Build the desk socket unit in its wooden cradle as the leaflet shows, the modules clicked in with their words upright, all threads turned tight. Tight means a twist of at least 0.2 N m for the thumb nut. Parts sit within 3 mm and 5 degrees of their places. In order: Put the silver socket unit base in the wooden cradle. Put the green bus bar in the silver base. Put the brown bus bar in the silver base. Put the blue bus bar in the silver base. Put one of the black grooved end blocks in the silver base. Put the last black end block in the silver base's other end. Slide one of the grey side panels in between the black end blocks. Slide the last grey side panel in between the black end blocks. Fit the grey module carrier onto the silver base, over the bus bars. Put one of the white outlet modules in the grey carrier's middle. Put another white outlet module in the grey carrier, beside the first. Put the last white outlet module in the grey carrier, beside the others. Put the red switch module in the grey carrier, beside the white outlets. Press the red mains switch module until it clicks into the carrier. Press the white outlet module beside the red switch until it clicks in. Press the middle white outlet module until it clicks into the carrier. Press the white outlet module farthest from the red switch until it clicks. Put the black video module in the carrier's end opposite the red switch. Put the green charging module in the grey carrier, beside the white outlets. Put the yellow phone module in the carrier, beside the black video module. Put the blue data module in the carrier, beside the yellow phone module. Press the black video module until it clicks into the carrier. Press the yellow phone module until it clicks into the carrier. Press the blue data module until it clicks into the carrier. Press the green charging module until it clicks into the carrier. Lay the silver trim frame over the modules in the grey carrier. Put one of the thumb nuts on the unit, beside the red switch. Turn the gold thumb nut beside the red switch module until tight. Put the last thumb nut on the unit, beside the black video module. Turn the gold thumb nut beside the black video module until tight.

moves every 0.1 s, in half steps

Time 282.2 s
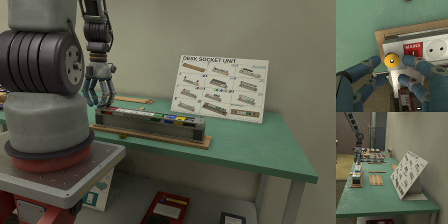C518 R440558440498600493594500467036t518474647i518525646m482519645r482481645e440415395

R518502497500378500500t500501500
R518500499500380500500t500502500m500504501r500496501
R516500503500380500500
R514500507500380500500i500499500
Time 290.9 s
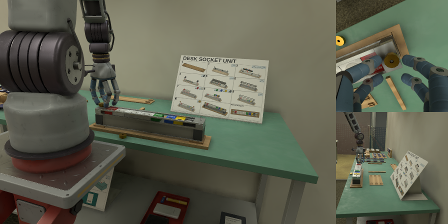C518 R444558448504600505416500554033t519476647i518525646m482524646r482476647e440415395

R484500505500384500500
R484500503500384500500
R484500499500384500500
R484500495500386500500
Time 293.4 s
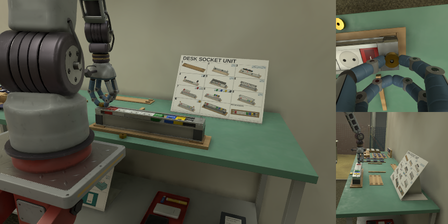C518 R443558449502600506407500536018t519483646i518517646m482506642r482495642e440415396

R510500493500584500500
R508500492500584500500
R508500492500584500500
R505500490500584500500
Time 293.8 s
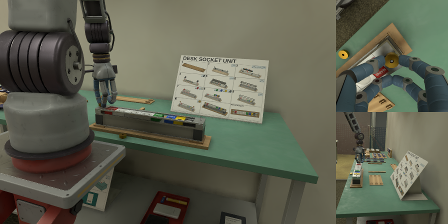C518 R445558447506600503448500586018t518483646i518517646m482506642r482495642e440415395

R505500490500584500500
R503500488500582500500
R501500488500582500500
R499500488500584500500
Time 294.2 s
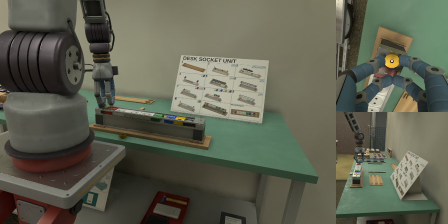C518 R446558445507600500496500600018t518483646i518517646m482506642r482495642e440415395

R497500488500584500500
R495500488500584500500
R495500490500584500500
R493500490500582500500
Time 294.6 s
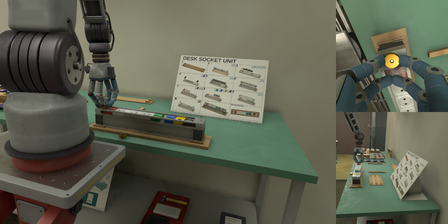C518 R445558442506600496558500581018t518483646i518517646m482506642r482495642e440415395

R492500492500582500500
R490500493500582500500
R490500495500584500500
R490500497500584500500
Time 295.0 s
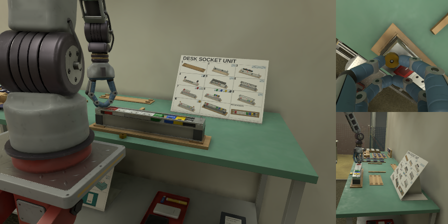C518 R443558440502600493593500537018t518483646i518517646m482506642r482495642e440415395

R488500497500584500500
R488500499500582500500
R488500501500582500500
R488500503500582500500
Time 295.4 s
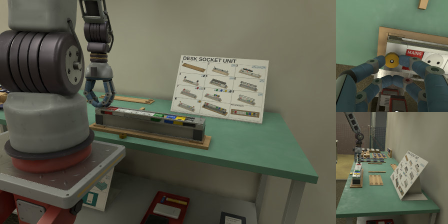C518 R440558440498600493598500480018t518483646i518517646m482506642r482495642e440416396

R488498505500584500500
R490500505500584500500
R490500507500582500500
R492500508500582500500
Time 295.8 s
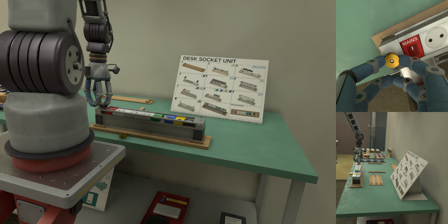C518 R438558442495600494571500430018t518483646i518517646m482506642r482495642e440416396

R493500510500584500500
R495500510500584500500
R497500510500580500500
R499500510500570500500
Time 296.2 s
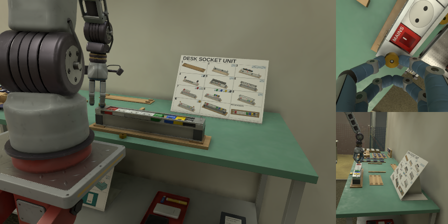C518 R437558444493600498522499402018t518483646i518517646m482506642r482495642e440416396

R498500508500556500500
R498498504500532500500i499475489
R500498502500512500500
R500500500
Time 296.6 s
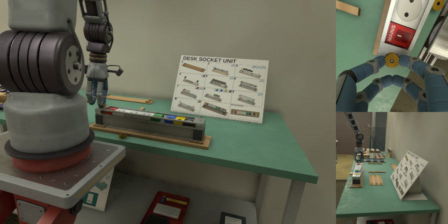C518 R437558445493600499503499400018t518483646i518517646m482506642r482495642e440416396

Ri499475489
Ri499475489
Ri499475489
Ri499475489
Ri498475489
Rt501514495i499480492m500491496r500509496
R500498500500500500500t500505499i499492498m500496499r500503499
R498498498500498500500t500499500i500500501m500501500r500499500
Ri500501500
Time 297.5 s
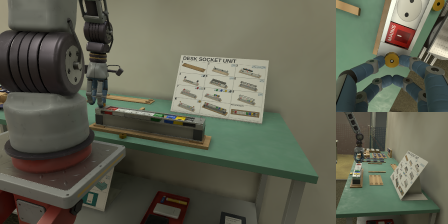C518 R437558444493600499504499400021t518482647i518518647m482507642r482494642e440415395

R500500498500496500500
R500500498500482500500t500500499i500501499m500501499r500499499
R500500494500464500500t500498499i500502499m500502500r500498500
R502500492500440500500t500494500i500506500m500509502r500490502
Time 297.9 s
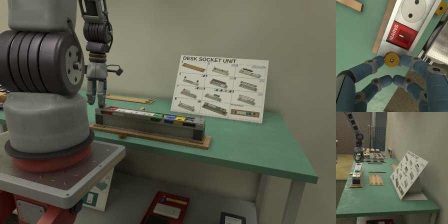C518 R437558444493600498516499401024t518480646i518520647m482508642r482492642e440415395

R505500488502420500500t500493500i500506500m500513503r500486503
R507500490502410500500t500496500i500504500m500513503r500487503
R507500490500406500500m500509503r500490503
R510500491500406500500m500506502
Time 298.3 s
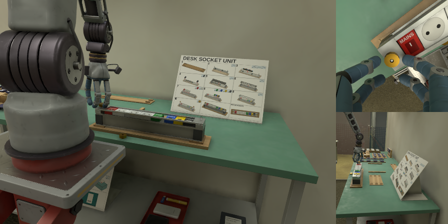C518 R438558442495600495569500427035t518475646i518525646m482521645r482479645e440415395

R512500491500406500500
R512500493500406500500
R512500497500406500500r500499500
R514500499500406500500
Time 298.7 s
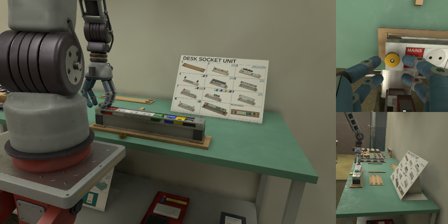C518 R440558440498600493599501485035t518475646i518525646m482524646r482476646e440415395

R514500501500406500500
R514500503500406500500
R512500505500406500500
R510500507500406500500
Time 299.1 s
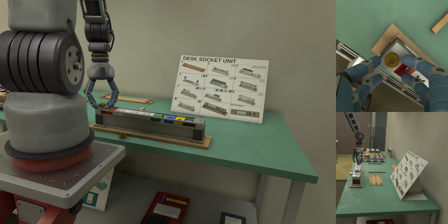C518 R443558441503600493588501548035t518475646i518525646m482524646r482475646e440415395

R508500508500406500500
R509500510502406500500
R509500512502406500500
R505500512500406500500
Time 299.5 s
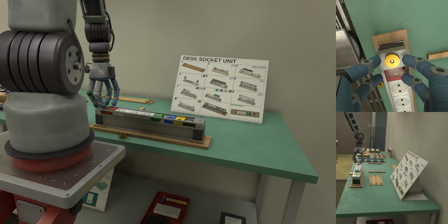C518 R445558442506600497547500588035t518475646i518525646m482524646r482475646e440415395

R503500514500408498500
R501500512500420498500
R498500508500436500500
R498500506500462500500
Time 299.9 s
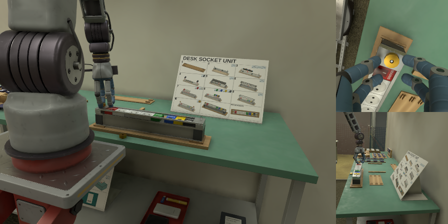C518 R445558445507600501485500599035t518475646i518525646m482524646r482475646e440415395

R500500502500484500500
hold
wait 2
Rt501502500i500497500m500498500r500503500
R502500500t501504500i500495500m500496500r500505500
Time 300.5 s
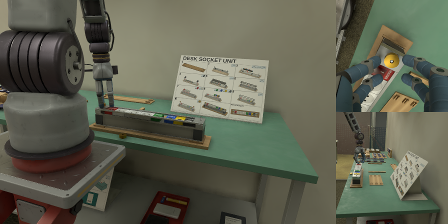C518 R445558446507600501478500597035t518475646i518525646m482524646r482475646e440415395

hold
Rt500504500i500495500m500496500r500505500
Rt500504500i500495500m500496500r500505500
R500500500500502500500m500496500r500505500
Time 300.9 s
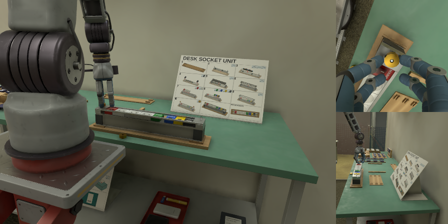C518 R446558446507600501478500598024t519480646i518519647m482520646r482482646e440415395

Rt500504500i500501500m500496500r500505500
Rt500499500i500501500m500496500r500505500
Rm500496500r500505500
Rt500498500m500496500r500505500
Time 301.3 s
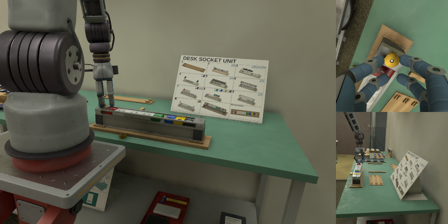C518 R446558445507600501479500598024t519480646i518520647m482515646r482487647e440415395

Rm500496500r500505500
Rm500496500r500505500
Rm500496500r500505500
Rm500496500r500505500
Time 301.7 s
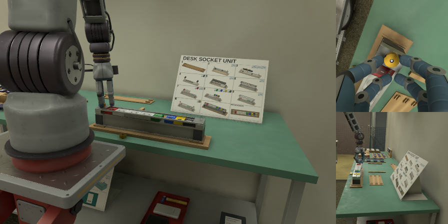C518 R446558446507600501479500598025t519480646i518520647m482511646r482493647e440415395

R500500498500502500500m500496500
Rm500496500r500502500
Rm500495500
Rt500516494i500475490m500477488r500524486
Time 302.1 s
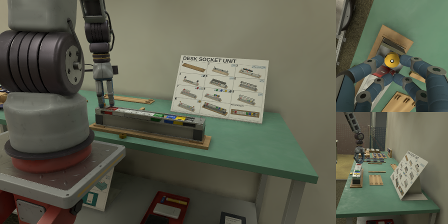C518 R446558445507600501480500598025t519480646i518520647m482508647r482494647e440415395

R500500500500506500500t500532483i500455472m500459467r500543465
R500500498500516500500t500540473i500446454m500450448r500551445
R502500496500526500500r500550446
R502500494500534500500t500539473i500447455m500451450r500551446
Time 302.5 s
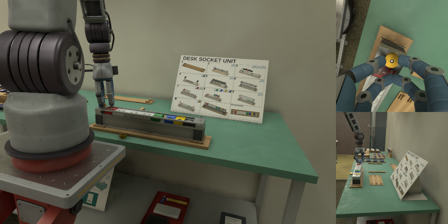C518 R446558445507600501489500599017t519484645i518517646m482505645r482497646e440415395

R500498494500540500500r500551447
R500498494500542500500t500538474
R500498494500538500500
R500498496500534502500
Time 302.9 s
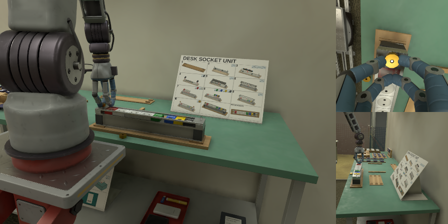C518 R446558444507600499513500599017t518484645i518517646m482505645r482496646e440415395

R500498496500522502500
hold
hold
hold
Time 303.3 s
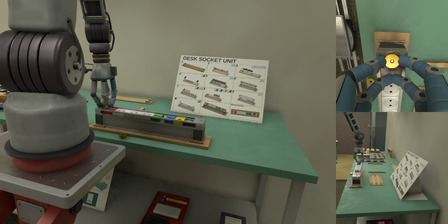C518 R446558443506600498525500597017t518484645i518517646m482505645r482496646e440415395

R500498498500512500500
R500498496500522500500
R500498496498528500500
R500498496498530500500
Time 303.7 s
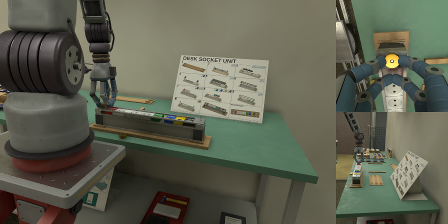C518 R445558443506600497536500593017t518484645i518517646m482505645r482496646e440415395

R500498496500530500500
R500498496500528500500
R500498498500518500500
hold
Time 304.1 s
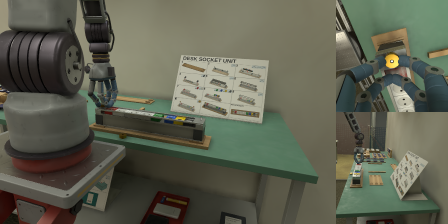C518 R445558442506600496551501586017t518484645i518517646m482505645r482496646e440415395

hold
Rt501531483i499455470m500459466r500543464
Rt500511495i500482493m500483491r500518491
Rt500499500i500500501m500499500r500500501
Rm500500499r500499500
Ri500500499m500500499
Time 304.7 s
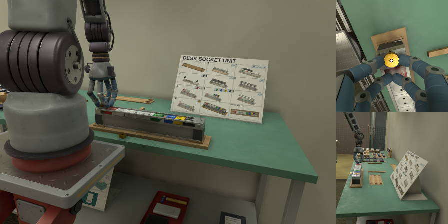C518 R445558442506600496552500586021t517481645i518519647m482507646r482494647e440415395

Rt500500499i500500499r500500499
Rt500498500i500502499m500501500r500499499
Rt501493500i500506499m500508500r500493499
Rt501488501i500510500m500514501r500487500
Rt501491501i500507500m500516500r500484500
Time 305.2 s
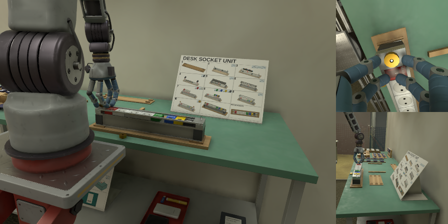C518 R445558442506600496552500585038t518472646i518526646m482516646r482486646e440415395

Rt500496501i500503501m500512501r500486501
Rt500501500i500499500
Rt500502500
Rt500503500i500498500
hold
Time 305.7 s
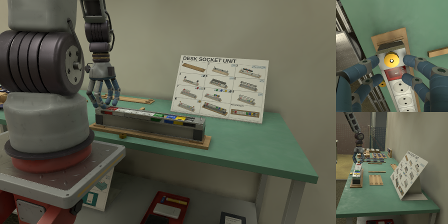C518 R445558442506600496552500585037t518473646i518526646m482525647r482475647e440415395

Rt500502501
R500498498
R500490498t500501500
R500480500
R500470502
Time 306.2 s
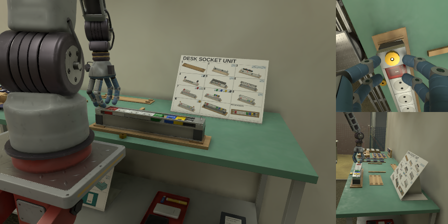C518 R445556442506600496552500585035t518474647i518525646m482525647r482475647e440415393

R500464500
R500464500
R500466500
R500480502
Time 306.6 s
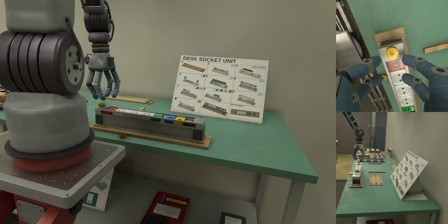C518 R445549442506600496552500585035t518475646i518525646m482525647r482475647e440413386

R500492500
hold
hold
hold
B500504500
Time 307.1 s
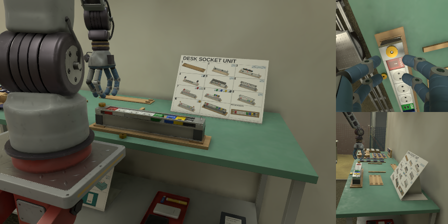C518 R445548442506600496552500585035t518475646i518525646m482525647r482475647e440412386

B500515500
B500531500
B500546500
B500556499
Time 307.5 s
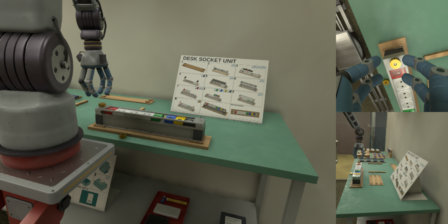C518 R435548445506600496552500585035t518475646i518525646m482525647r482475647e430412389

B500560499
B500558499
B500550500
B500537500
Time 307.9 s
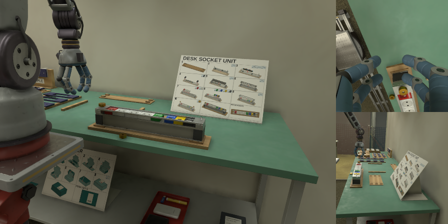C518 R413548452506600496552500585035t518475646i518525646m482525647r482475647e408412396

B499521500
hold
hold
hold
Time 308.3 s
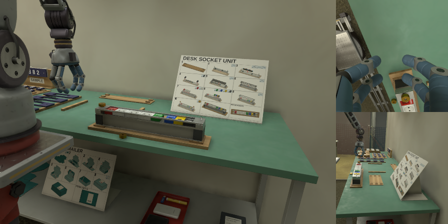C518 R408548454506600496552500585035t518475646i518525646m482525647r482475647e402412397

hold
hold
hold
R510492493500502500500i500501500r500499500
R523484485500508500500
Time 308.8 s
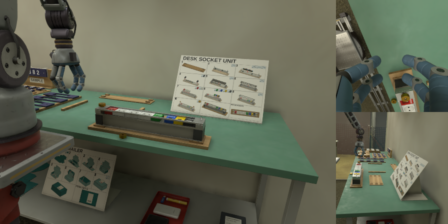C518 R409548453506600496552500585035t518475646i518525646m482525647r482475647e403412396

R546488469500526500500
R566500456500544500500
R587510441500560500500
R600516430500570500500
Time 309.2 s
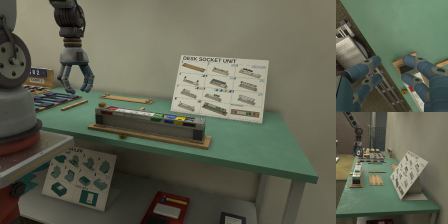C518 R421547445504600495573501568036t518475646i518526646m482525647r482474647e406411391

R608520426500576498500
R610522426498578498500
R612522423498576498500
R612526423498576498500
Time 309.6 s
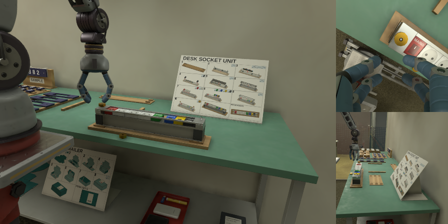C518 R443551430500600493598501521036t518475646i518526646m482525647r482474647e414411389

R602540428500574498500
R591560439500568498500
R566574456498552498500
R541578474498532498500
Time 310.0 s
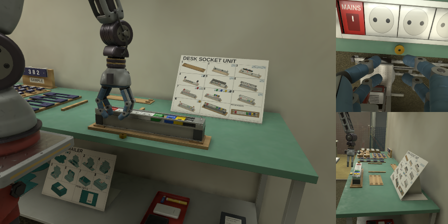C518 R461562418497600493597501475036t518475646i518526646m482525647r482474647e430415394

R519566489500514498500
R508548494500504498500
R502526498
R500510500
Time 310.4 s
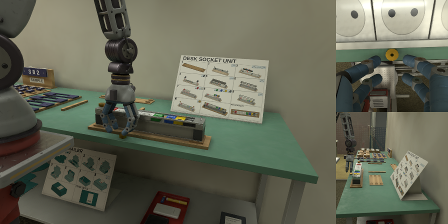C518 R463572416497600493595500469036t518475646i518526646m482525647r482474647e440421401

hold
hold
R500514500
R500528500500502500500
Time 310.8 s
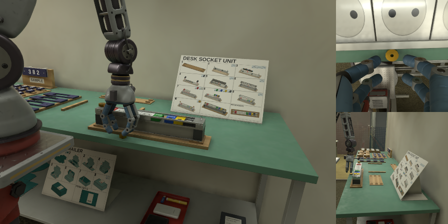C518 R463573416498600493595500469036t518475646i518526646m482525647r482474647e441421401

R500534500
R500526500
R500516500
hold
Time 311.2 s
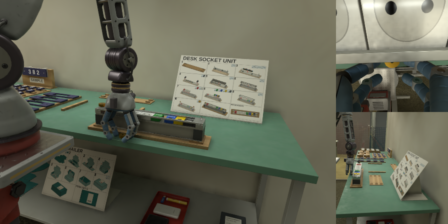C518 R463579416497600493595500468036t518475646i518526646m482525647r482474647e446425405

hold
Rt500501500i500499500m500498500r500502500
Rt500504500i500496500m500495500r500506500
Rm500495500
Rt500504500i500496500m500495500r500506500
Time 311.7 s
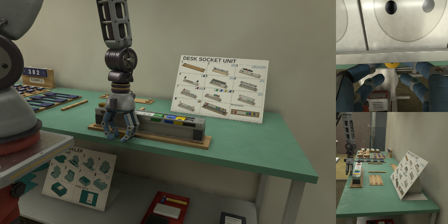C518 R463579416498600493595500468029t518478646i518523646m482521647r482479647e446425405

Rt500504501i500496501m500495500r500506500
Rt500504501i500496501m500495500r500506500
Rt500505500i500496500m500495500r500506500
Rt500506500i500494500m500494500r500506500
